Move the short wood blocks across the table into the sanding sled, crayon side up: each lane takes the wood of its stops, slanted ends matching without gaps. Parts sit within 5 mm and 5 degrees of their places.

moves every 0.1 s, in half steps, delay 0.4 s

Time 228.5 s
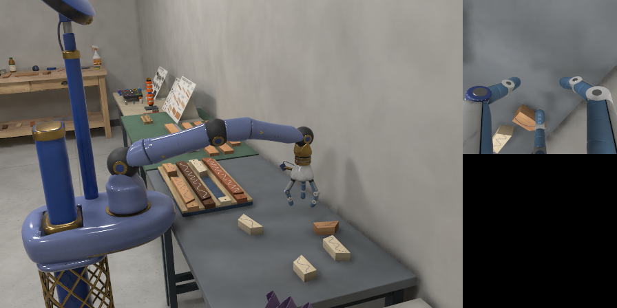C519 R557681654500600500595500531073t500456647i538522647m461522647e479605632

B500464500
B500457500
B500451501
B500447500
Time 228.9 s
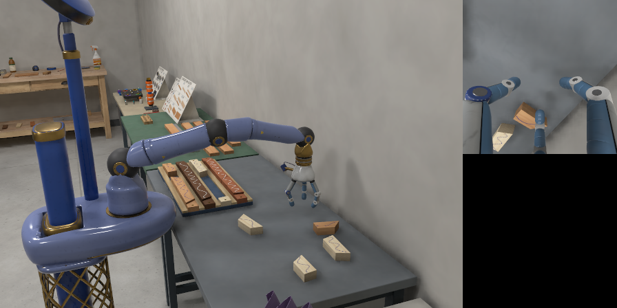C519 R557681652500600500595500531073t500456647i538522647m461522647e481605629

B500445500
B500443500
B500444500
B500447500
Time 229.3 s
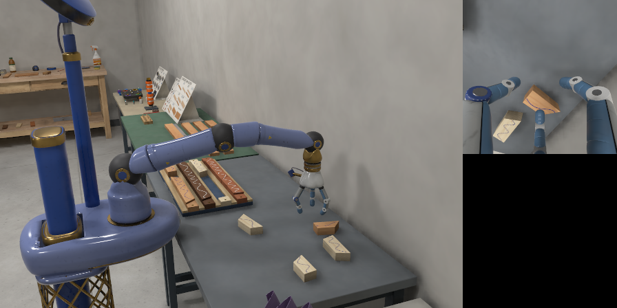C519 R564681634500600500595500531073t500456647i538522647m461522647e486605612

B500451501
B500457500
B500465500
B500474500
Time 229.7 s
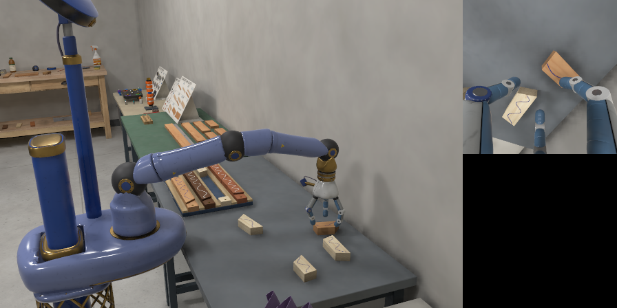C519 R571681614500600500595500531073t500456647i538522647m461522647e494605589

B500484500
B500493500
hold
hold
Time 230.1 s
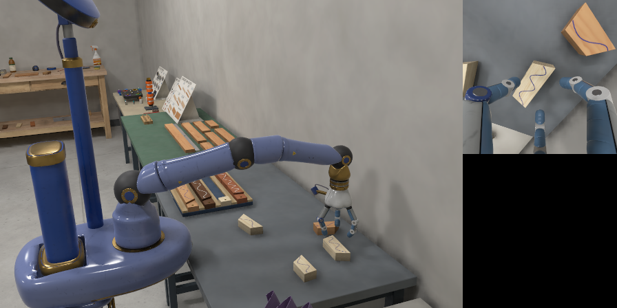C519 R578681593500600500595500531073t500456647i538522647m461522647e500605572

hold
R496522501502504500500
R491544504502508500500
R493548502
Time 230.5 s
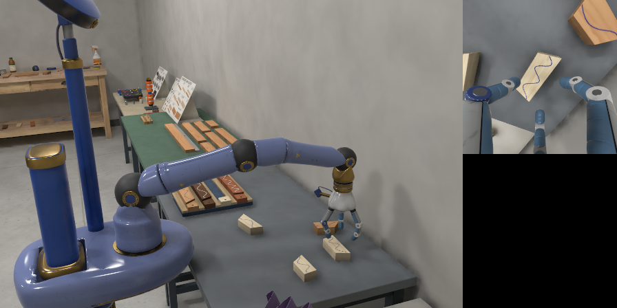C519 R579681590500600500595500531073t500456647i538522647m461522647e502605568

R498538501
R498528500
R500518500
R500508498
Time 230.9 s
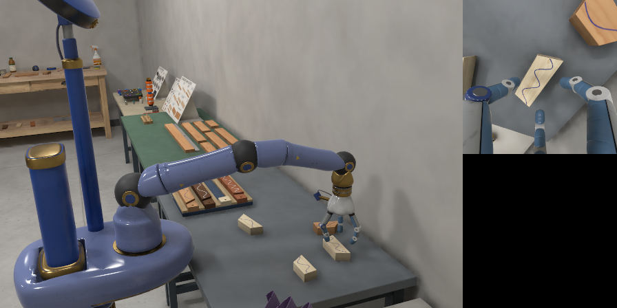C519 R578685590499600501596500528073t500456647i538522647m461522647e502606567

hold
hold
hold
Rt500504501i498498501m503498501
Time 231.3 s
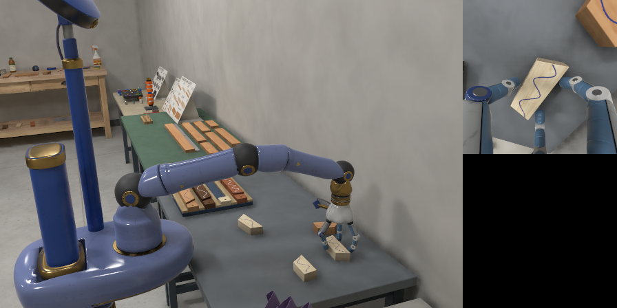C519 R578692590499600501596500528073t500456647i538522647m461522647e502608567

Rt500503502m502498501
Rt500503501i498498501m502498501
Rt500503501i498499501m502499501
Rt500503501i498499501m503499501
Rt500503501i498499501
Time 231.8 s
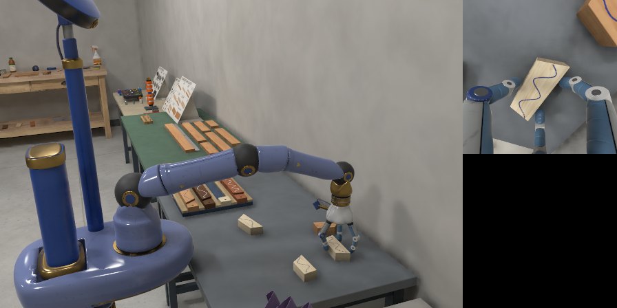C519 R578692590500600501596500528070t500458647i537522647m463522647e502608567

Rt500503501i498499501m502499501
Rt500504501i498499501m502498501
Rt500504501i498498501m502498501
Rt500505501i498498501m503498501
Rt500506500m503498500
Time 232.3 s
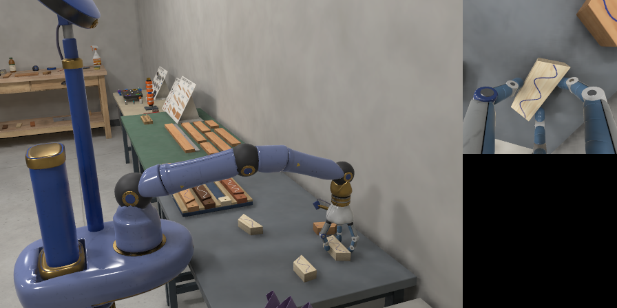C519 R578692590500600501596500528063t500461649i535520649m466520649e502608567

Ri497497501m504497500
R500498500
R500490500
R500476500i498497499m501497499
R500456500
R498440501
R491436510
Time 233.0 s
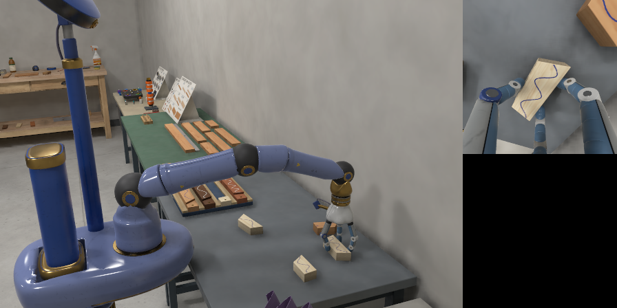C519 R578692590499600501596500528059t500463651i533520651m468519650e502608567

R480442524
R460456546
R441470564
R427480581
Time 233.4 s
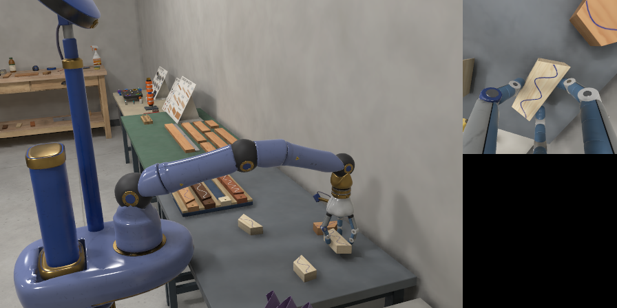C519 R578686590500600501596500528059t500463651i533520651m468519650e501604567

R418486591500498500500e468444521
R414492599e469454527
R412496598501498502500
R414498599501498502500
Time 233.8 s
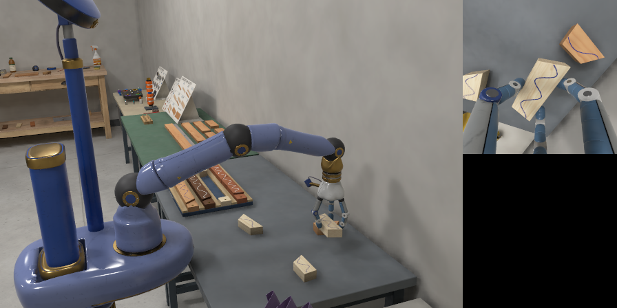C519 R570674599500600501596500528059t500463651i533520651m468519650e496592569

R415498597
R415498597500498502500
R413500596
R415500597500498500500
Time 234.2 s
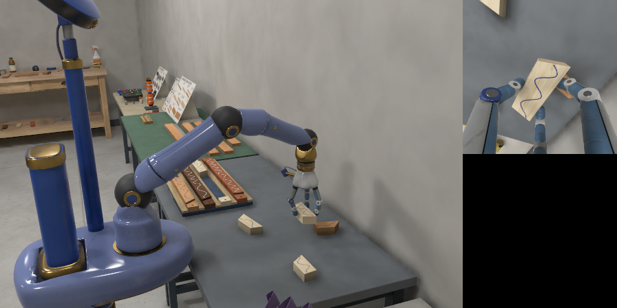C519 R551673620500600501596500529059t500463651i533520651m468519650e489581575

R415502597
R415504597500498500500
R415504597e481508553
R414506599502498500500
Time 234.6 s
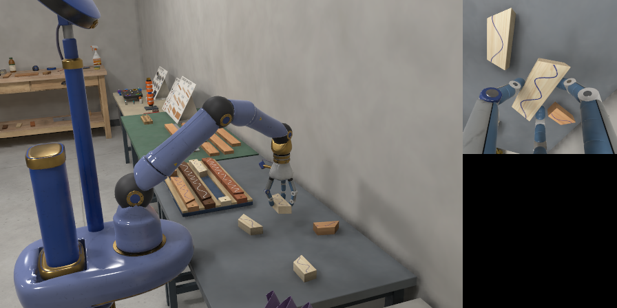C519 R533673641500600500595500530059t500463651i533520651m468519650e483576586

R412506598502498500500
R413506596500498500500
R415506597500498500500
R415506597
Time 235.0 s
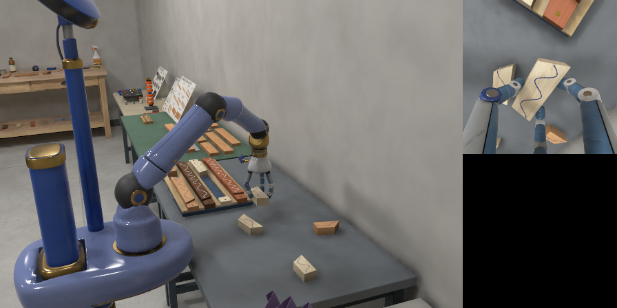C519 R514673661500600500595500531059t500463651i533520651m468519650e477576598

R415504597502498500500
R424502584
R438502569502498500500
R458500547
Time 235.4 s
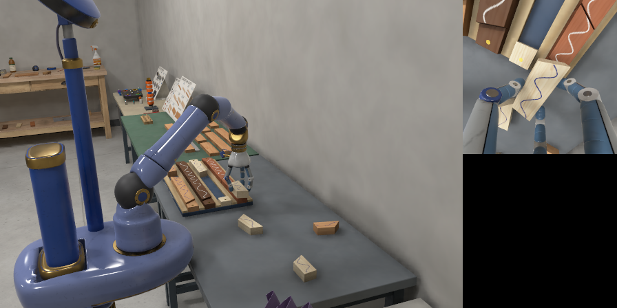C519 R496675682500600499595500532059t500463651i533520651m468519650e471580612

R475500527
R489498512
hold
R500498500
